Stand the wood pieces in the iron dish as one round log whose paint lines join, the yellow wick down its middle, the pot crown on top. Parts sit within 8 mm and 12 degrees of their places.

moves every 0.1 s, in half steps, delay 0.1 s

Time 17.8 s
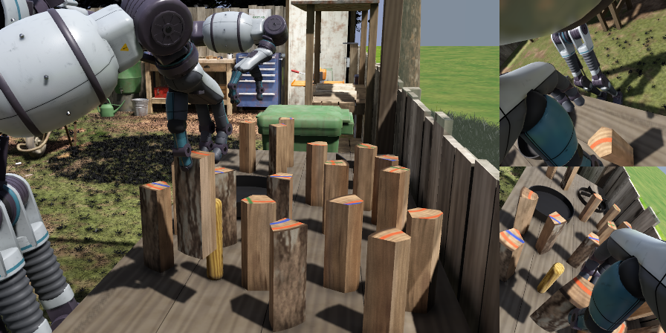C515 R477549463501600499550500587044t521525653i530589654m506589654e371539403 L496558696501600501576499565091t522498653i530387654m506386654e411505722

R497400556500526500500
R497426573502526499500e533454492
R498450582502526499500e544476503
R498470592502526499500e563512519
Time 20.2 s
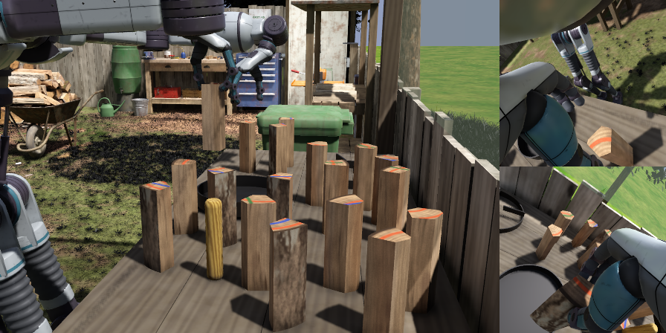C515 R473538600499600498596500472043t522525653i530589654m506589654e473486497 L496558697501600501576499565091t522498653i530387654m506386654e411505722

R499594566504512499500e493432596
R500594540503508501500e497484565
R499578522e502526535
R501554508e504532516
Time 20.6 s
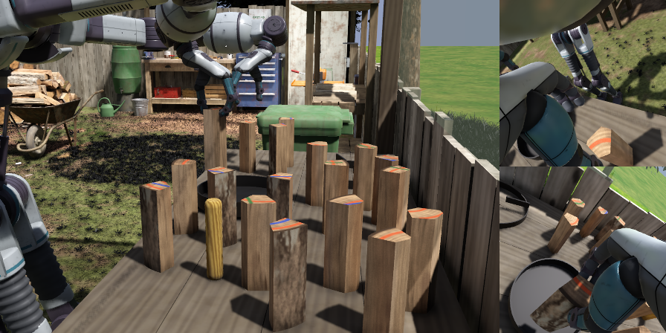C515 R473556614499600498592500462043t522525653i530589654m506589654e473474518 L496558697501600501576499565091t522498653i530387654m506386654e411505722

R500534500502500499500e504522505
R497512499
hold
hold
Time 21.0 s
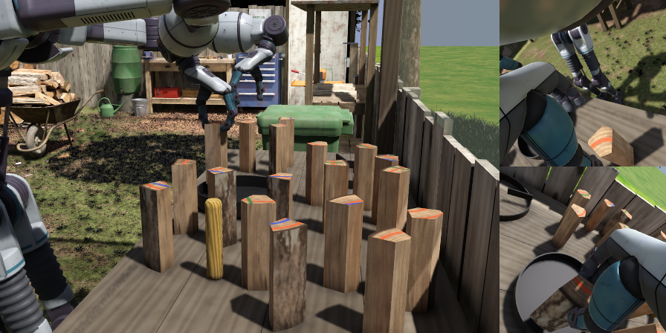C515 R473567616499600499592500461043t522525653i530589654m506589654e474479521 L496558696501600501576499565091t522498653i530387654m506386654e411505722

hold
R498504501500498500500
R496506501
R490508502t503535491m501488496
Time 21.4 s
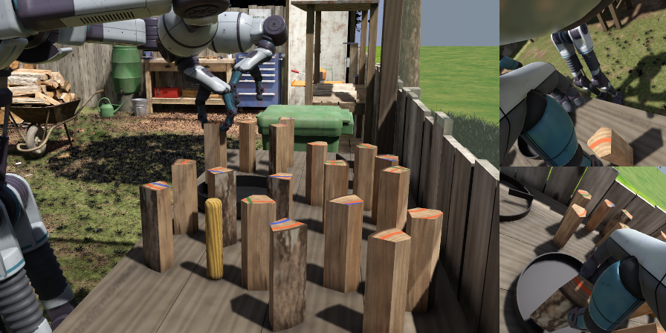C515 R472567616499600499592500462043t522525653i530589654m506589654e473479521 L496558696501600501576499565091t522498653i530387654m506386654e411505722

R488508502
R489508504
R493508503
R496514501
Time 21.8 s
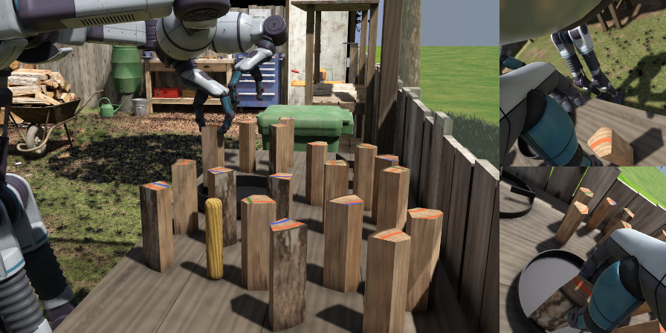C515 R470569617499600499592500462043t522525653i530589654m507589654e474481522 L496558696501600501576499565091t522498653i530387654m506386654e411505722

R499520498
R501522497
R502520499
R500514500
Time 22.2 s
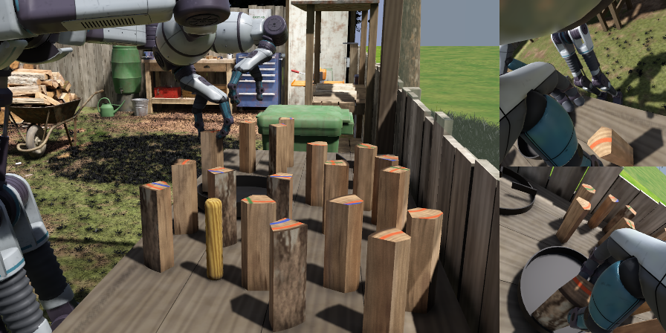C515 R470573616499600499592500462043t522525653i530589654m507589654e474484523 L496558696501600501576499565091t522498653i530387654m506386654e411505722

R498508501
R498504501
hold
hold
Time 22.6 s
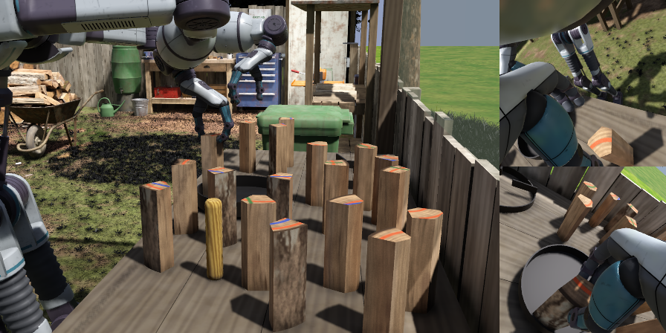C515 R470575617499600499592500462043t522525653i530589654m507589654e474485523 L496558696501600501576499565091t522498653i530387654m506386654e411505722

hold
Rt498505499i500502500m500508500
Rt496488500i500512500m500511500
Rt496483499i500512499m501511499
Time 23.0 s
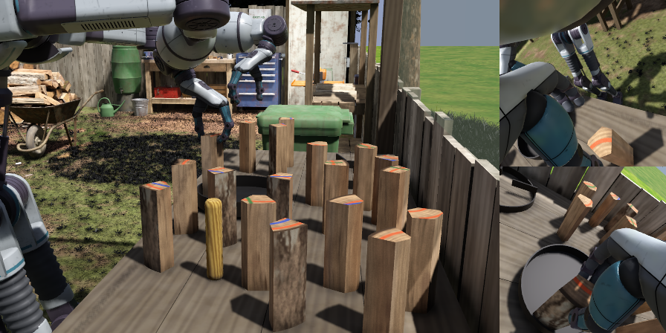C515 R470576617499600499592500462047t520525653i530592655m507593654e474485523 L496558696501600501576499565091t522498653i530387654m506386654e411505722

Ri500511499m501508499
R500500500t500499499i499500500m499500500
Rt501508500i500495501m499496501
Rt501509501i500494501m499495501
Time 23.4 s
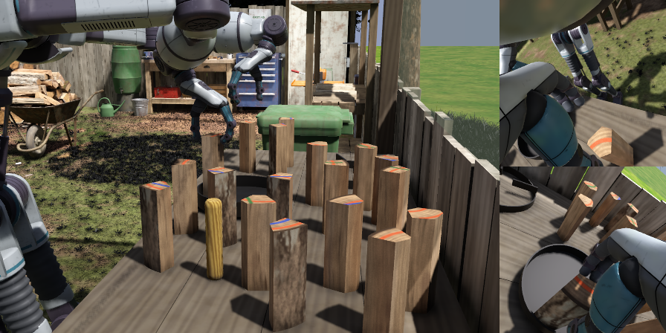C515 R470576617499600499592500462071t517511652i530603654m507601653e474485523 L496558696501600501576499565091t522498653i530387654m506386654e411505722

Ri500496500
Rt500503500
hold
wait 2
R500486500t503497500i500502500m500502500e498484501
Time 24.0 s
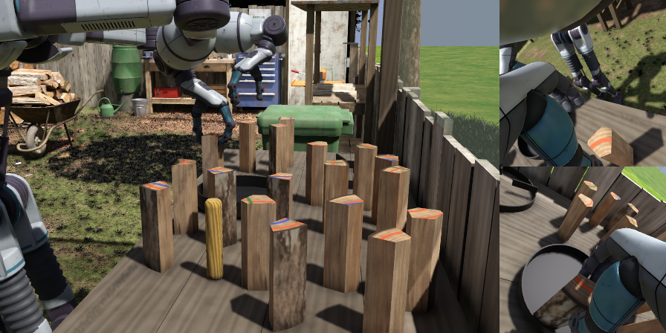C515 R470576617499600499592500462055t518520653i530596654m506597654e474485523 L496558696501600501576499565091t522498653i530387654m506386654e411505722

R502470499t503494500i500506500m500505500
R512448498t502491500i500509500m500508500
R526438495t501490500i500510500m500510500
R554450491500504500500t500489500i500511500m500511500e497468475
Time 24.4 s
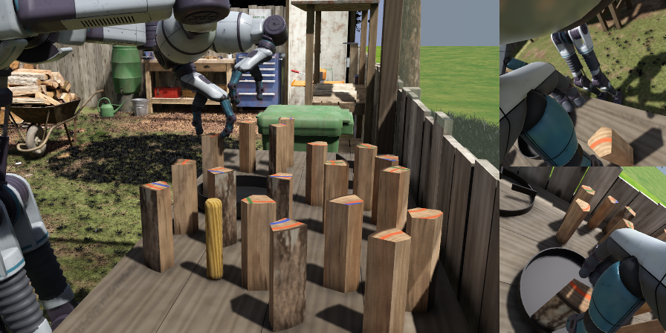C515 R471570616499600499592500462066t521515653i530602654m506601654e474481522 L496558696501600501576499565091t522498653i530387654m506386654e411505722

R580472485500506500500t500489500i500511500m500511500e498480473
R606488480500510500500t500492500e500492470
R621494476500514500500e501500474
R628494476500516500500e502504482
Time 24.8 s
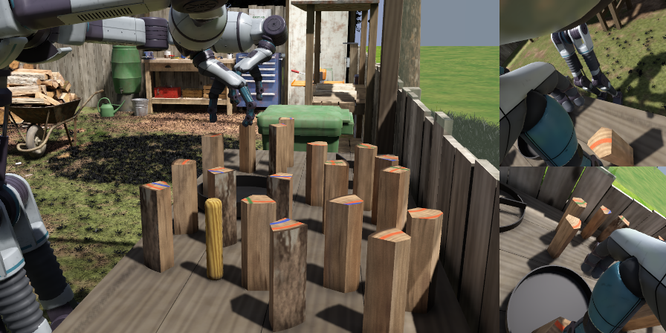C515 R487562614499600499591500458092t521502653i530615655m506615654e473477516 L496558696501600501576499565091t522498653i530387654m506386654e411505722

R626494477501516497500e502506489
R626494477501516497500e501508497
R626494479501516497500e500508506
R626494479501516497500e501512515
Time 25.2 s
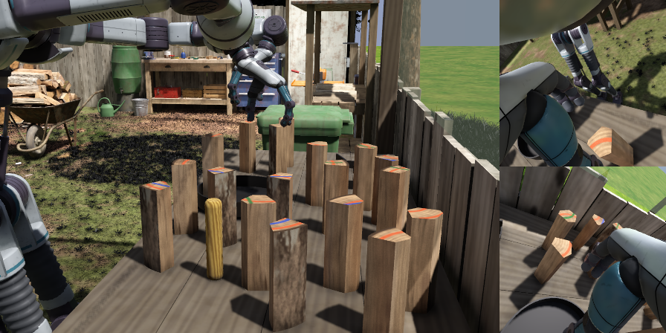C515 R514561609498600499585501447095t521500653i530616654m506615654e474478513 L496558696501600501576499565091t522498653i530387654m506386654e411505722

R626496479500516496500e500516523
R626494477500516496500e501516532
R626494477500516496500e498518541
R625498479501514497500e499526554
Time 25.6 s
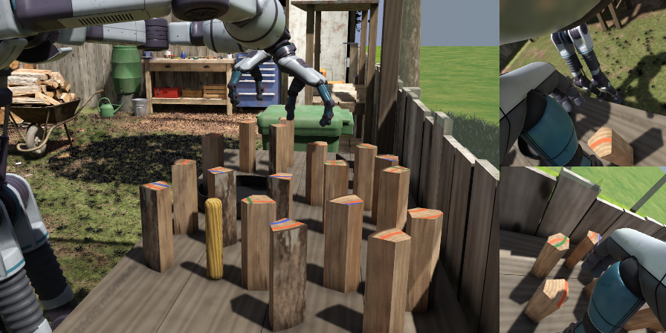C515 R542559604499600499578501437095t521500653i530616654m506615654e474481518 L496558696501600501576499565091t522498653i530387654m506386654e411505722

R625494479500512496500e497540561
R615494481500508496500e494560564
R601498484500506496500e490566570
R572500486e488548560
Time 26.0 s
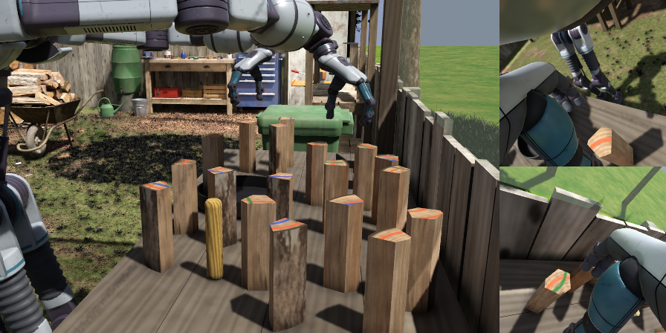C515 R568558599498600500572501431095t521500653i530616654m506616654e473490532 L496558696501600501576499565091t522498653i530387654m506386654e411505722

R542504493e492526541
R520500497
R504500500
hold
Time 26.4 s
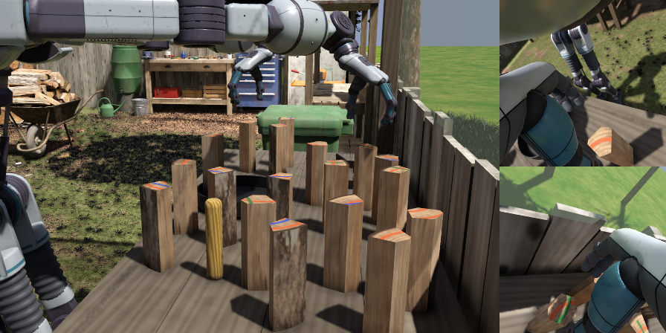C515 R579558597499600500571501430095t521500653i530616654m506616654e471496542 L496558696501600501576499565091t522498653i530387654m506386654e411505722

hold
hold
hold
R501500502
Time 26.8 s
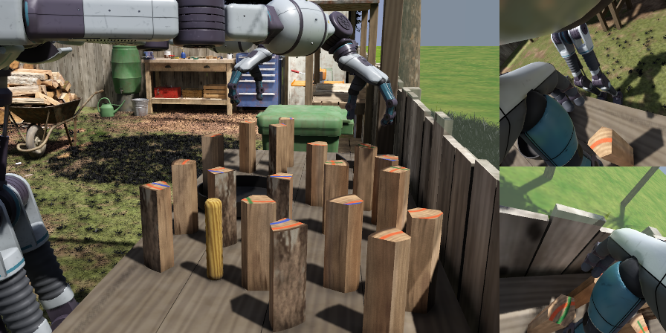C515 R579558597500600500571500430095t521500653i530616654m506616654e471496541 L496558696501600501576499565091t522498653i530387654m506386654e411505722

R501500502
hold
hold
R500514500t500504500i500498500m500498500
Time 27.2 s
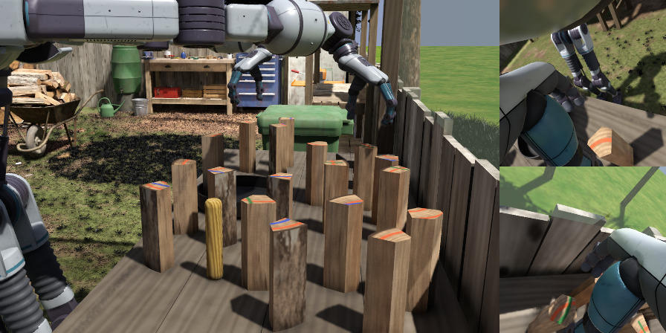C515 R579558598500600500571500430095t521500653i530616654m506616654e471496542 L496558696501600501576499565091t522498653i530387654m506386654e411505722

R500528500t500507500i500494500m500495500
R500550500500498500500t500507500
R500562500t500506500i500494500m500495500
R500568500t500506500i500494500m500495500
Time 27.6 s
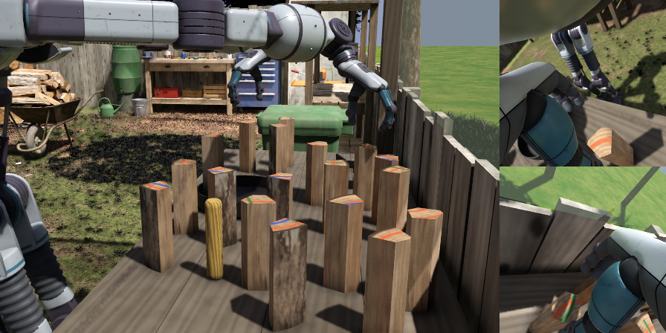C515 R579564598500600500572500430085t521506653i530611654m506612654e471500542 L496558696501600501576499565091t522498653i530387654m506386654e411505722

R500562500t500505500i500494500m500495500
R500548500t500505500i500494500m500495500
R500534500t500505500i500495500m500495500
R500516500t500505500i500495500m500495500
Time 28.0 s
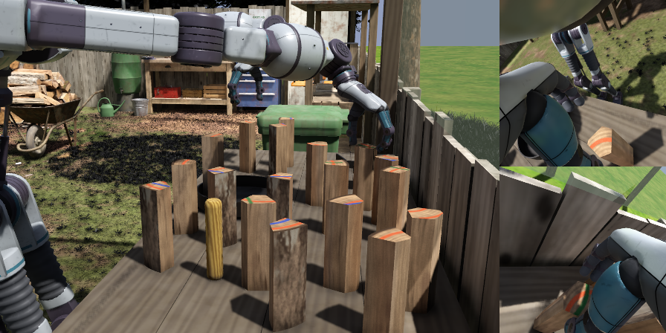C515 R579577597500600500572500430072t521512653i530604654m506606654e470507544 L496558696501600501576499565091t522498653i530387654m506386654e411505722

Rt500504500i500495500m500495500
Rt500504500i500495500m499495500
Rt500504500i500495500m499495500
Ri500495500m500495500
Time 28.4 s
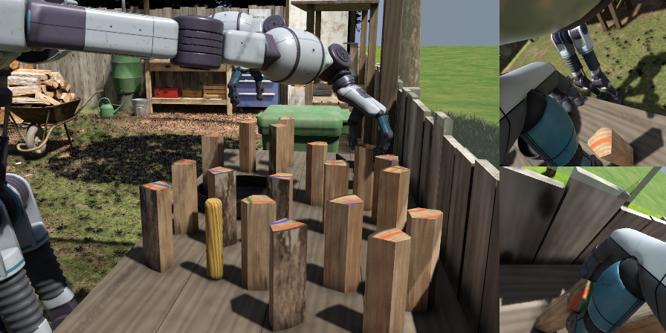C515 R579579598500600500572500430060t521518653i530597654m506599655e469508545 L496558696501600501576499565091t522498653i530387654m506386654e411505722

Rt500504500i500495500m500495500
Rt500499500i500495500m501500500
Ri500495500
Rt500506500i500497500m500497500
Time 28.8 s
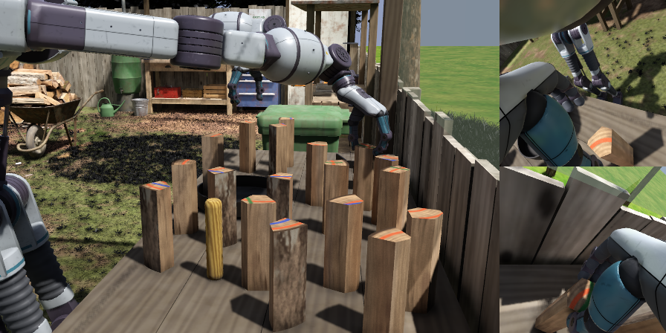C515 R579579597500600500572500430054t521520653i530592654m506596655e469509545 L496558696501600501576499565091t522498653i530387654m506386654e411505722

Rt501521497i500490498m500492498
Rt503534493i500482495m500489497
Rt503535491i500479494m500488496
Rt503536491i500477494m500486497
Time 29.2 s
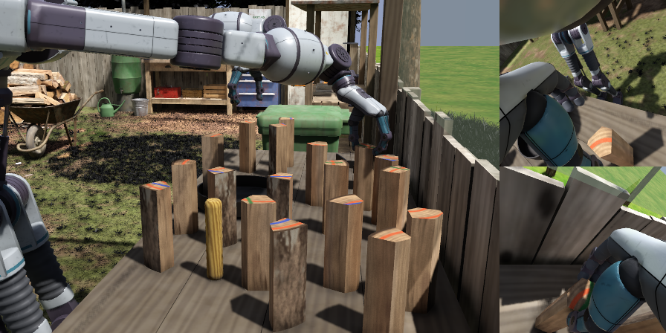C515 R579579598500600500572500430050t522522653i530590654m506594654e469509545 L496558696501600501576499565091t522498653i530387654m506386654e411505722

hold
hold
Rt502536491
hold
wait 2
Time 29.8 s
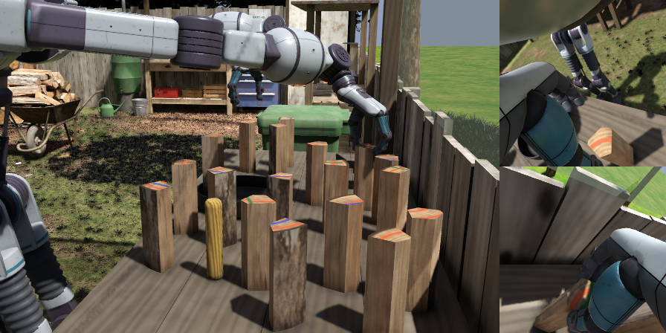C515 R579579597500600500572500430050t522522653i530590654m506594655e469508545 L496558696501600501576499565091t522498653i530387654m506386654e411505722

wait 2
R500488500
R500470500
R499440498500498500500e509460479
R499412498500492500500
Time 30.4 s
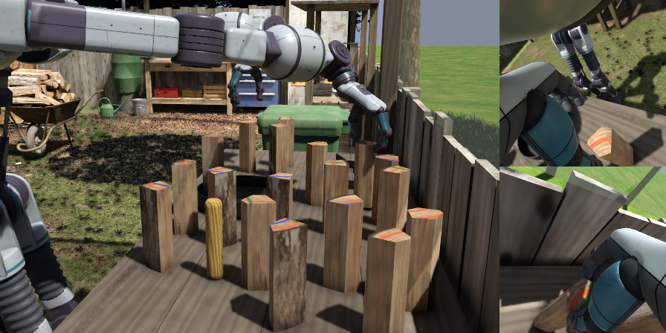C515 R579575598500600500572500430050t522522653i530590654m506594655e470507544 L496558696501600501576499565091t522498653i530387654m506386654e411505722

R497386499500482500500
R496374500501470502500
R487370500501456502500e515424413
R475374503501444502500e511424398
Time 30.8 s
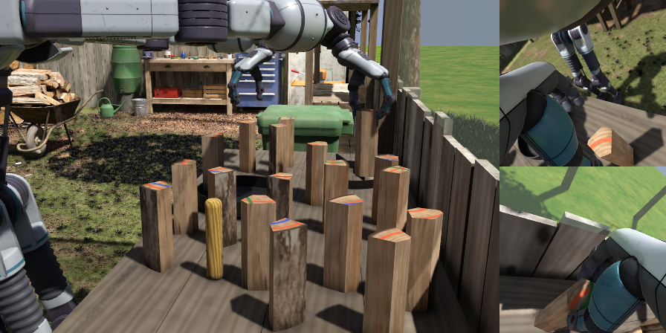C515 R579551598501600499583499444050t522522653i530590654m506594655e473495533 L496558696501600500576499565091t522498653i530387654m506386654e411505722

R453390505500440500500e505438387
R431408509501438502500e498454386
R405432514501436502500e494470385
R389456516501434502500e489484389
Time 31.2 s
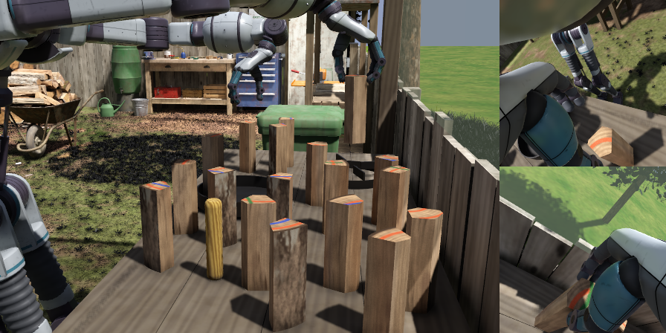C515 R567529599501600499599499485049t522522653i530590654m506594655e474481510 L496558696501600500576499565091t522498653i530387654m506386654e411505722

R381480519501432504500e488500398
R378494517501432504500e486510411
R375506519501432504500e486518422
R375504521501432504500e486518433
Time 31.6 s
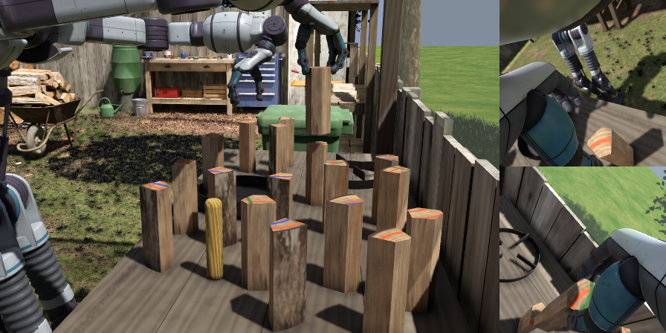C515 R544526602502600498596498528049t522522653i530590654m506594655e471480489 L496558696501600500576499565091t522498653i530387654m506386654e411505722

R377510518501434504500e488524445
R377518518501434504500e490530455
R379528519500432504500e491534465
R384538520500432504500e495540476
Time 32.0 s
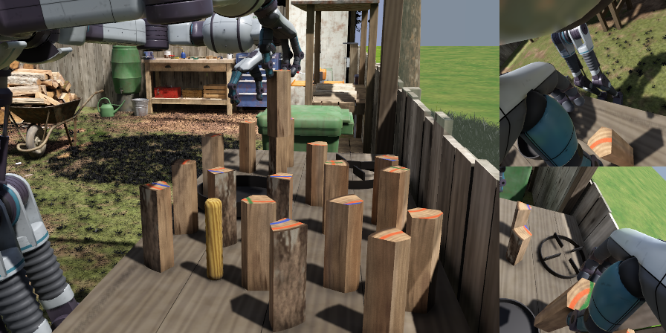C515 R514529606503600499566499575049t522522653i530590654m506594655e469484476 L496558696501600500576499565091t522498653i530387654m506386654e411505722

R389558518500434504500e498552484
R399576516500438504500e499562492
R418594514501448504500e497568499
R436608511501460504500e496570501
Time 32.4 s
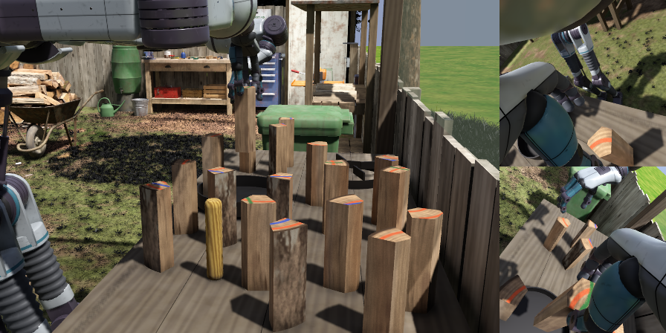C515 R492542609502600499525501597049t522522653i530590654m506594655e468494472 L496558696501600501576499565091t522498653i530387654m506386654e411505722

R458608507501474504500e497566503
R476592505501486502500
R490562502
R496538501
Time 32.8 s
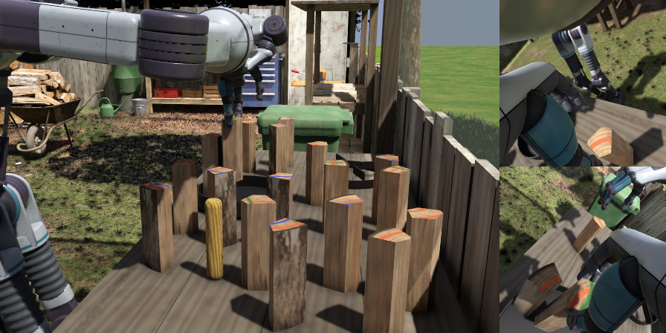C515 R484563611501600499508501600049t522522653i530590654m506594655e467507472 L496558696501600501576499565091t522498653i530387654m506386654e411505722

R498516501
hold
hold
hold
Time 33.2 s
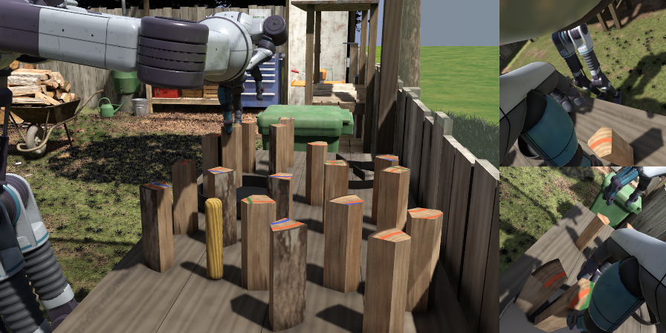C515 R483567611501600500509500600049t522522653i530590654m506594655e467511472 L496558696501600501576499565091t522498653i530387654m506386654e411505722

R496502501500496500500
R493506505499492498500
R489508506
R488508507
R491506503
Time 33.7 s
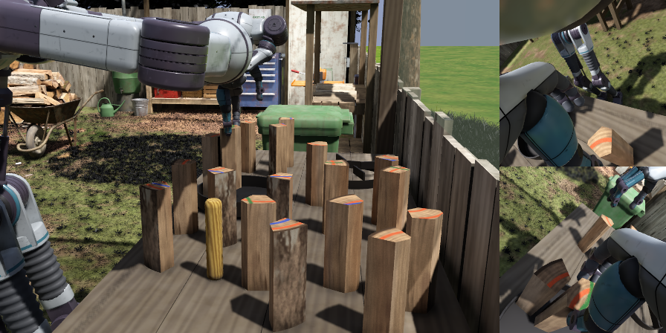C515 R482568612502600499505501600049t522522653i530590654m506594655e467511473 L496558696501600501576499565091t522498653i530387654m506386654e411505722

R494508502
R496512501
R498518501
R500518500
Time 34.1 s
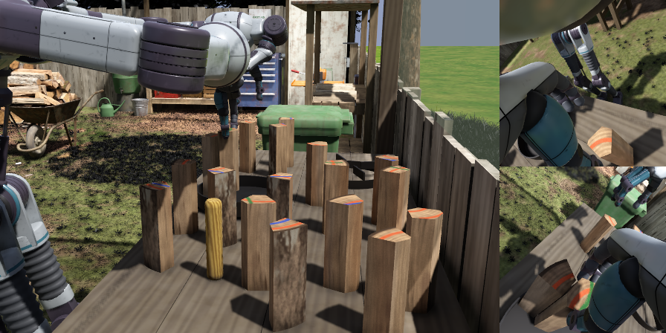C515 R481571612502600499505501600049t522522653i530590654m506594655e467513474 L496558696501600501576499565091t522498653i530387654m506386654e411505722

R500518500
R500516500
R499510498e500500500
R499504498t501536490i499478494m501486496e500494500
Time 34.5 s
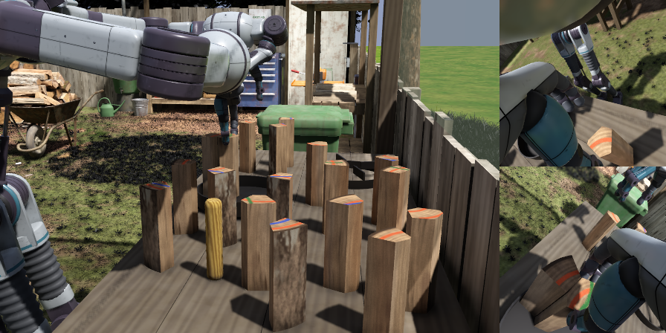C515 R481575612502600499505501600049t522522653i530590654m506594655e466516474 L496558696501600501576499565091t522498653i530387654m506386654e411505722

hold
hold
R500502500
Rt497506499i500502500m500508500
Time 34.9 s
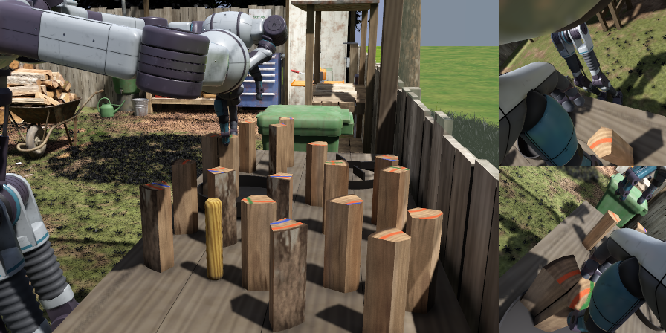C515 R481575612502600499505500600049t521522653i530590654m506594655e466515474 L496558696501600501576499565091t522498653i530387654m506386654e411505722

Rt495488499i500513500m500513500
Rt495487499m500513500
Rt498487499i500512499
R500502500t499498500i500501500m500499500
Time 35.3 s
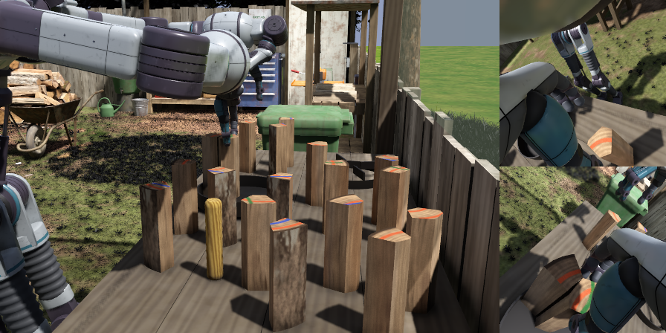C515 R481575612502600499505501600068t517514652i530600654m506606655e466515474 L496558696501600501576499565091t522498653i530387654m506386654e411505722

Rt500507501i500496501m500495500
Rt501509501i500494501
Rt501508500i500496500
Rm499499500
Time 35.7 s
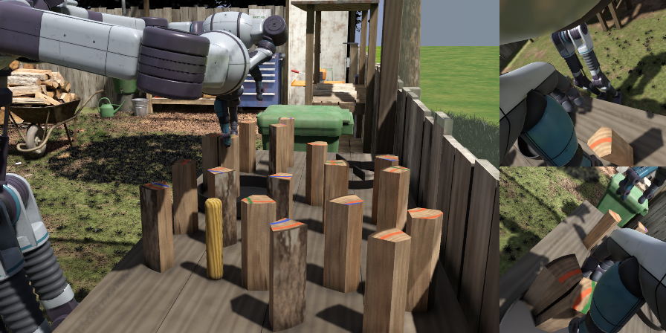C515 R481576612502600499505501600065t516516653i530600655m506604655e466515474 L496558696501600501576499565091t522498653i530387654m506386654e411505722

Rt500502500
hold
Rt501501501
hold
R500496500t505495500i500503500m500498499
R500484500t505491500i500506500m500501500
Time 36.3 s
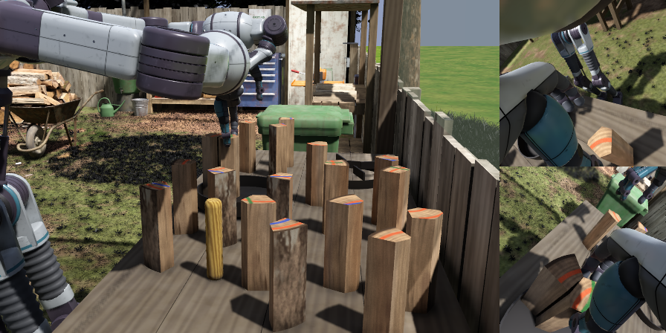C515 R481576612502600499505501600060t518520653i530598654m506603655e466515474 L496558696501600501576499565091t522498653i530387654m506386654e411505722

R502470499t504488500i500509500m500505500
R512454491500504500500t500490500i500510500m500509500
R528444479500508500500
R555446458500520500500
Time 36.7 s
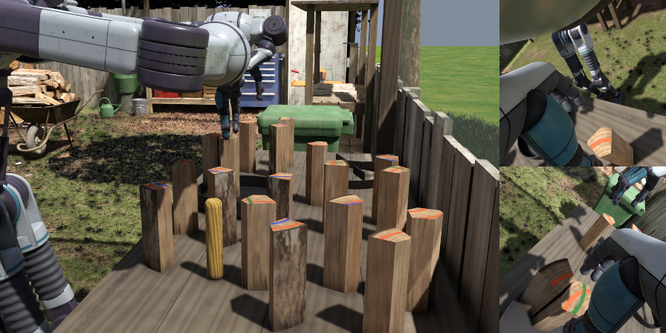C515 R482568611502600499507501600081t522507653i530609655m506609654e466512473 L496558696501600501576499565091t522498653i530387654m506386654e411505722

R578460441501536502500e487468454
R590472432501552502500
R593480429500562500500
R590488432501566497500
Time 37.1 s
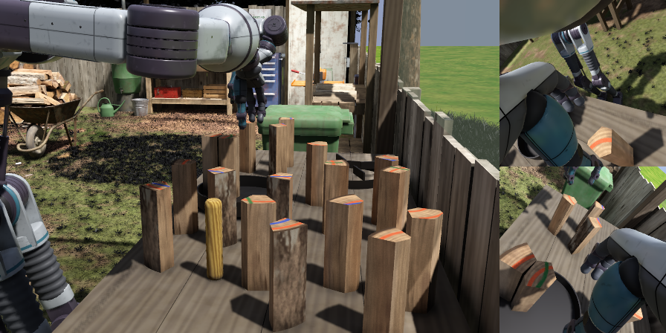C515 R499560598500600499537501593084t521506653i530610655m506611654e464506464 L496558696501600501576499565091t522498653i530387654m506386654e411505722

R587490436501568497500
R585494436499570498500e492490484
R585496436499570498500e497490493
R587498436499568498500e500494500
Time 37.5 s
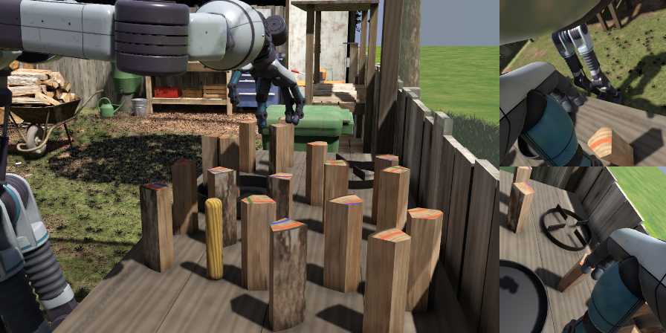C515 R518558584500600500578500563084t521506653i530610655m506611654e461504458 L496558696501600501576499565091t522498653i530387654m506386654e411505722

R587502436499568498500e505500509
R588498438499570498500e509498518
R587500436499570498500e512498526
R585500436497568499500e516498532
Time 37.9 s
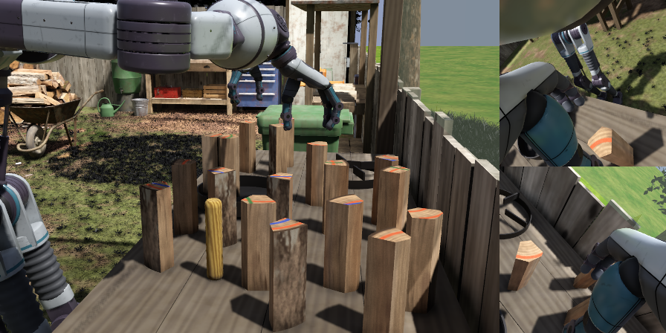C515 R537558570500600501599500516084t521506653i530610655m506611654e462503459 L496558696501600501576499565091t522498653i530387654m506386654e411505722

R585502436497568499500e520498542
R587504436497570499500e523498549
R590500437497568499500e523496556
R595502433497562499500e522498560
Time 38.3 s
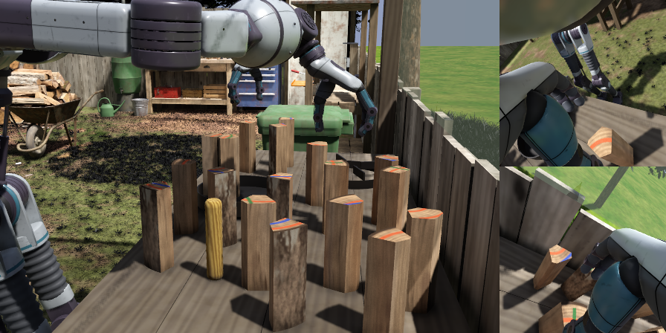C515 R556557556500600501594501466084t521506653i530610655m506611654e465503466 L496558696501600501576499565091t522498653i530387654m506386654e411505722

R597502428497554499500e520498561
R592500432497538499500e518496553
R580502440497522497500e514496544
R559502457497510497500
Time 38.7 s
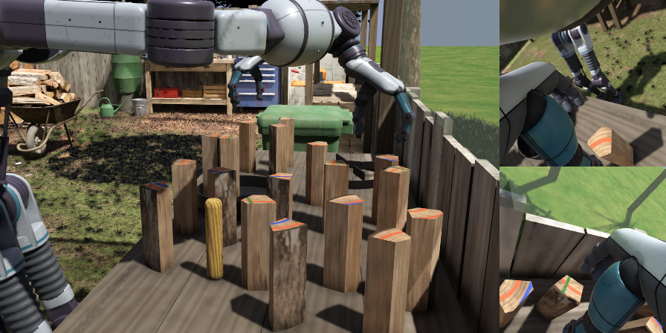C515 R576558542499600501577501436084t521506653i530610655m506611654e469502478 L496558696501600501576499565091t522498653i530387654m506386654e411505722

R537498473
R515500488
R503502497
hold
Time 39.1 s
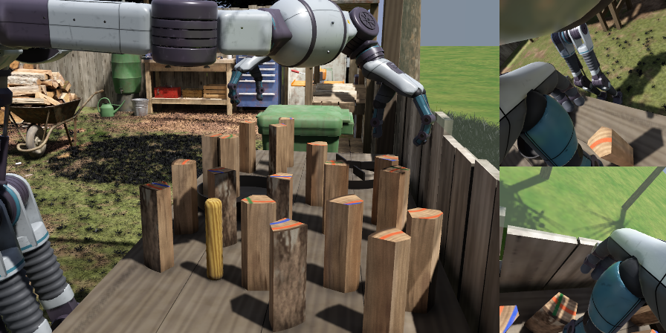C515 R583558536500600500575500434084t521506653i530610655m506611654e471502483 L496558696501600501576499565091t522498653i530387654m506386654e411505722

hold
R501514502500502500500t500503500i500498500m500498500
R501530502t500506500i500495500m500495500
R501550502500504500500i500495500
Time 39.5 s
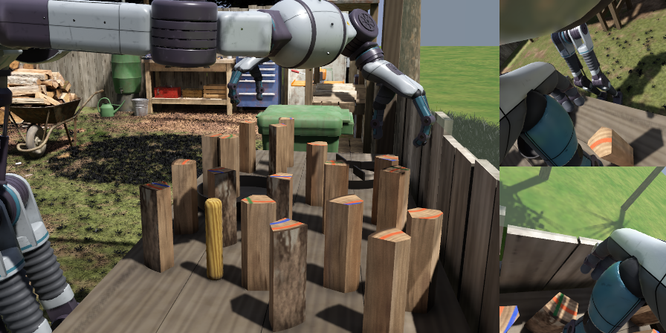C515 R583559536500600500575500433082t521507653i530609654m506610654e471502483 L496558696501600501576499565091t522498653i530387654m506386654e411505722

R500564500500504500500t500505500i500495500m500495500
R500568500t500504500i500495500m500495500e499530509
R500562500500502500500t500504500i500495500m500495500e498524507
R500548500t500504500i500495500m500495500
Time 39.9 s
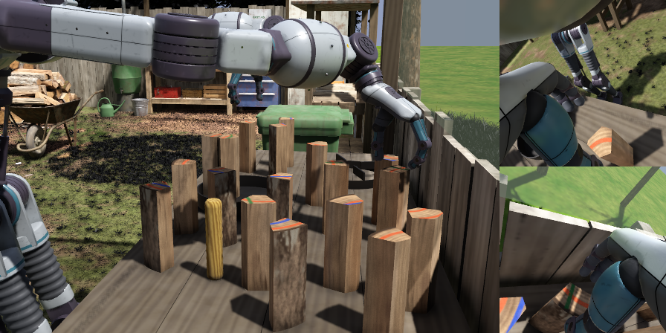C515 R583573536500600500573500432069t522513653i530602654m506603654e470509485 L496558696501600501576499565091t522498653i530387654m506386654e411505722

R498536501t500504500i500495500m500495500
R500516500t500504500i500495500m500495500
R500504500t500504500i500495500m500495500
Rt500504500i500495500m500495500
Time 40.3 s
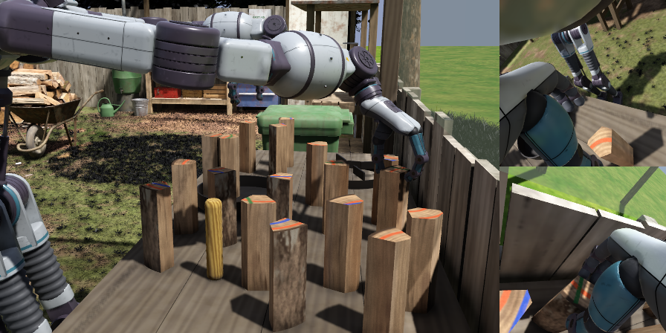C515 R583579537500600500573500431058t522518653i530596655m506597654e470512486 L496558696501600501576499565091t522498653i530387654m506386654e411505722

Rt500504500i500495500m500495500
Rt500504500i500495500m500495500
Rt500504500i500495500m500495500
R500500500t500504500i500501500m500495500
